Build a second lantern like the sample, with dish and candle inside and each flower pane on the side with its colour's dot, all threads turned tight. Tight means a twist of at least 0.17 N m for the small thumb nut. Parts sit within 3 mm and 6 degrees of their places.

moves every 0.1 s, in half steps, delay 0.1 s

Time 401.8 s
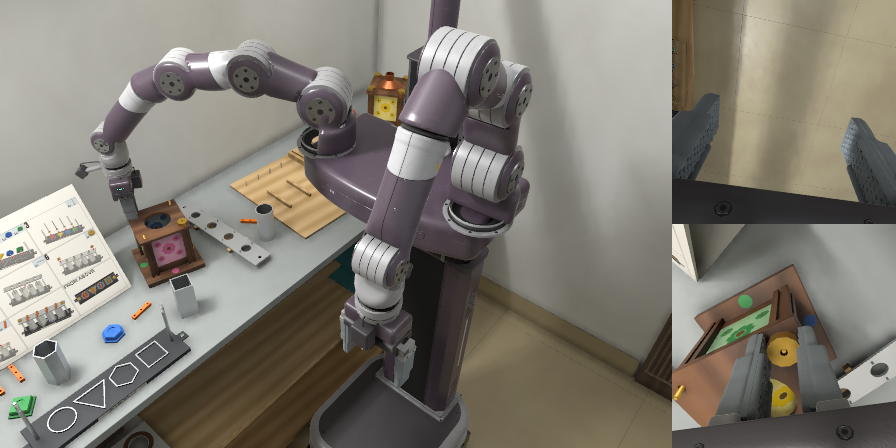C541 R361742544500600500491500600023e414640534 L511701396501600501575500434094e536587427

R504498500500502500500
hold
R503498501500498500510
R503498501500492500500
R502496499500480500500
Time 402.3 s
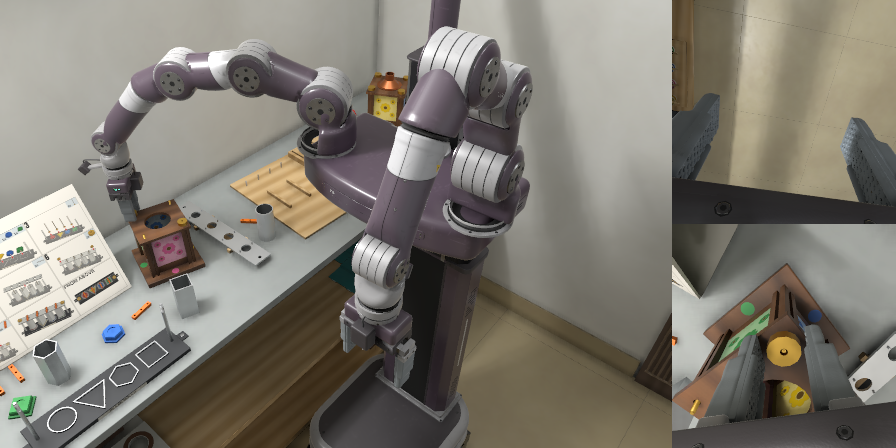C541 R362743544500600500493499600033e414640534 L511701396501600501575500434094e536587427

R502496499500442500500
R502496499500404500500
R503498501500390500500
R503498501500386500500
R503496501500384500500
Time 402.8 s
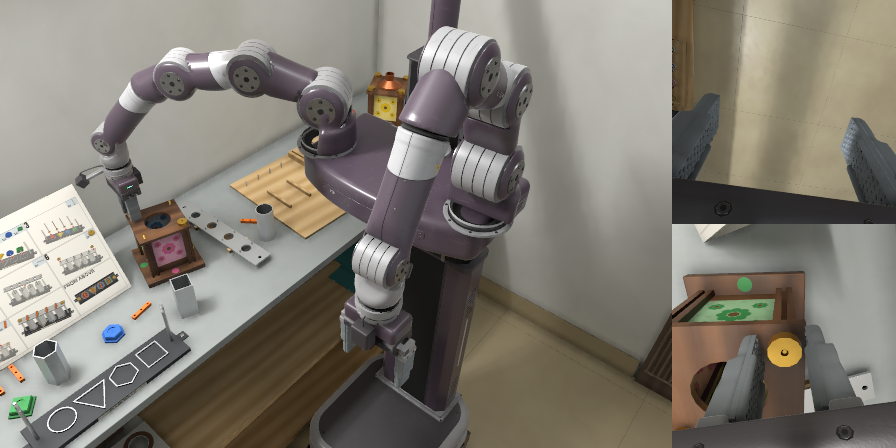C541 R361742544500600501421499561033e414640534 L511701396501600501575500434094e536587427

R503496501500384500500
R504498500499386498500
R502498499499384498500
R502496499500386500500
R504498500500386500500
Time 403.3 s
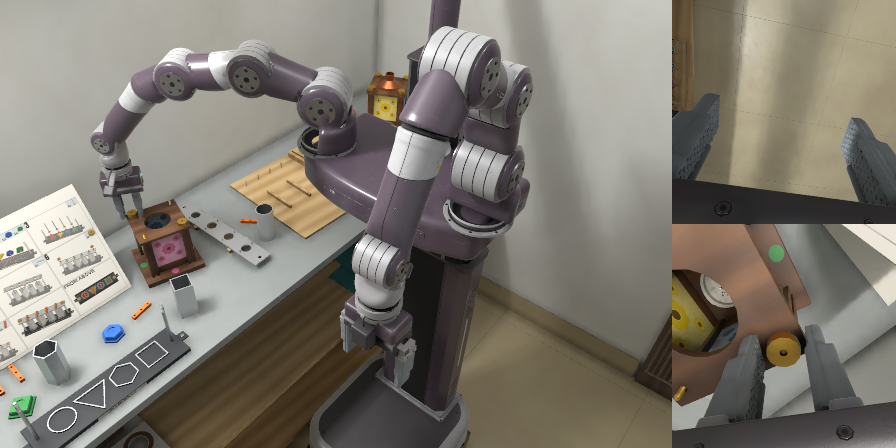C541 R361742544500600501410500456033e414640534 L511701396501600501575500434094e536587427

R504498500500384500500
R503496501500384500500
R503496501500384500500
R503498501499386498500
R502498499499386498500
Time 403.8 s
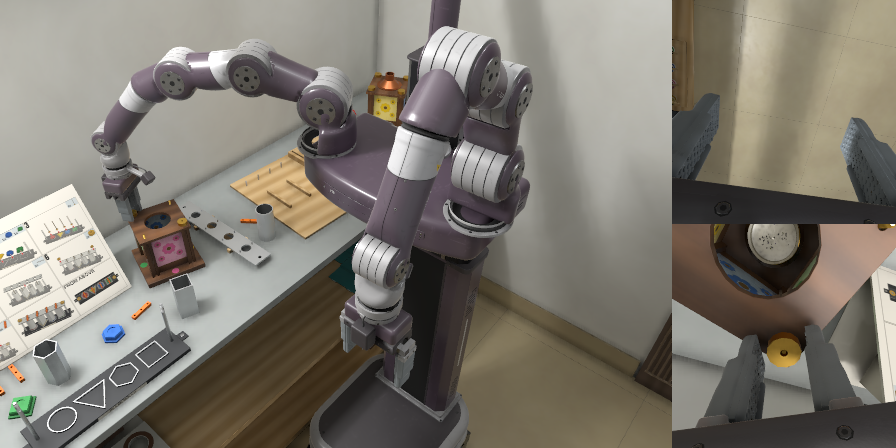C541 R362742544500600500499500400033e414640534 L511701396501600501575500434094e536587427

R502498499500384500500
R504498500500384500500
R504496500500386500500
R503496501500386500500
R503498501500384500500
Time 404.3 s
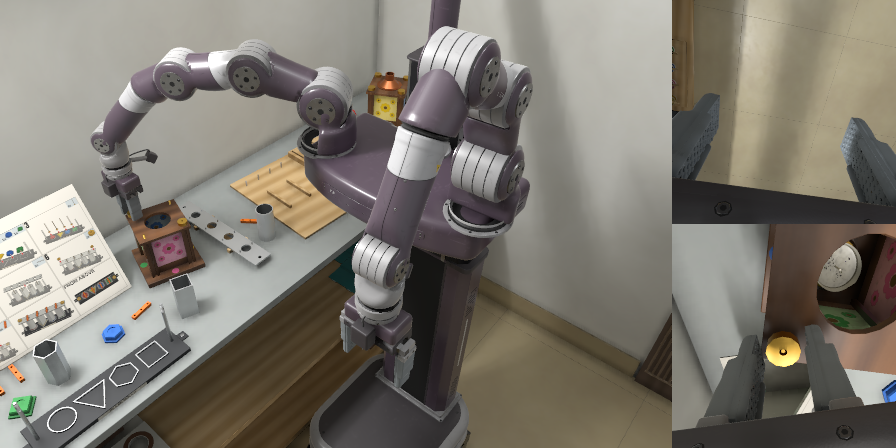C541 R361742544500600500589500455033e414640534 L511701396501600501575500434094e536587427

R503498501500388500500
R503498501500386500500
R504498498500384500500
R504498498498386501500
R503496501498384501500
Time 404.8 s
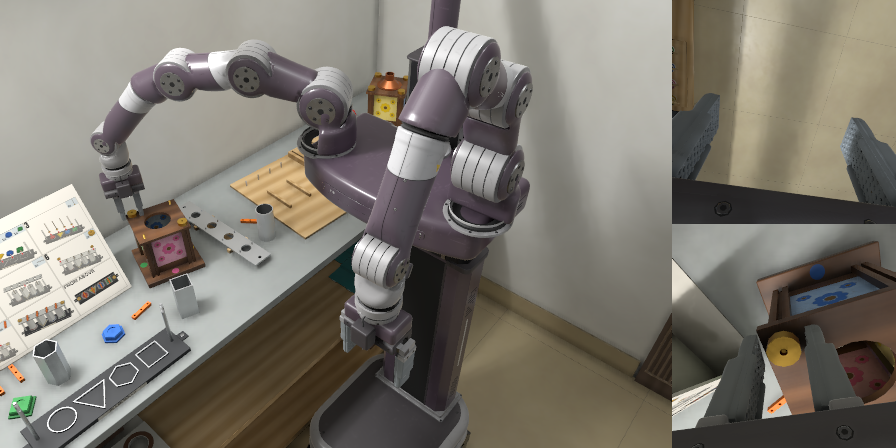C541 R362742544500600500581500559033e414640534 L511701396501600501575500434094e536587427

R503496501500392500500
R503496501500434500500
R503498501500478500500
hold
hold
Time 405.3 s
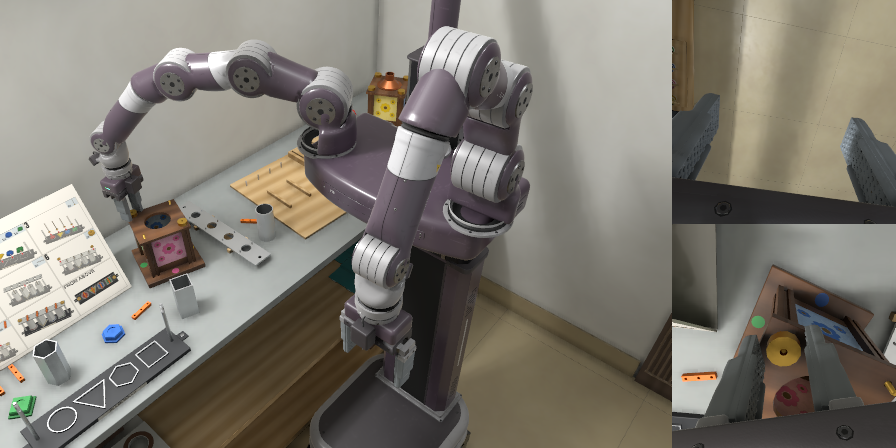C541 R361742544501600500540499592033e414640534 L511701396501600501575500434094e536587427

R502498499501552502467
R502498499501600502500
R504498498500616500500
R504498498500618500500
R504498498501616502500
